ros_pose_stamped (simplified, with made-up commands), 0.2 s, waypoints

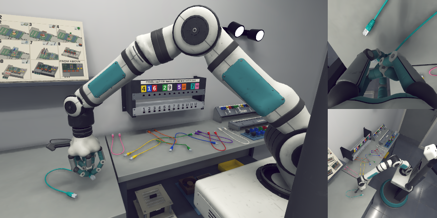R 444 471 917, -1 0 -100, 49 -87 -1, 7, tips 0 -3 141, -14 5 114, 5 12 140, -9 16 142, 21 7 89. Base. Camera -142 447 1308, 87 -40 -27, -41 -91 2
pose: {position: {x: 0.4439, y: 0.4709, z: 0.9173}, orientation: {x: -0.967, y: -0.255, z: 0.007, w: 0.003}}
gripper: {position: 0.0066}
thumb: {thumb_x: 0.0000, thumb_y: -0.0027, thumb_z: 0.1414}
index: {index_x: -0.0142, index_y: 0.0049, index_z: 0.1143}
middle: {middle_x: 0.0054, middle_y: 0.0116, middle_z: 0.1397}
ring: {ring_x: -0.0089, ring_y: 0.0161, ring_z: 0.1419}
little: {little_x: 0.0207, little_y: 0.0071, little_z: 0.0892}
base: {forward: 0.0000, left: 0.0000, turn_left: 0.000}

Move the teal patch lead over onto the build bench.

pose: {position: {x: 0.4269, y: 0.4674, z: 0.8994}, orientation: {x: -0.974, y: -0.223, z: 0.040, w: -0.007}}
gripper: {position: 0.0000}
thumb: {thumb_x: 0.0000, thumb_y: 0.0127, thumb_z: 0.1289}
index: {index_x: -0.0187, index_y: 0.0065, index_z: 0.1069}
middle: {middle_x: 0.0012, middle_y: 0.0000, middle_z: 0.1314}
ring: {ring_x: -0.0052, ring_y: 0.0020, ring_z: 0.1342}
little: {little_x: 0.0199, little_y: 0.0069, little_z: 0.0932}
base: {forward: 0.0000, left: -0.0001, turn_left: 0.000}
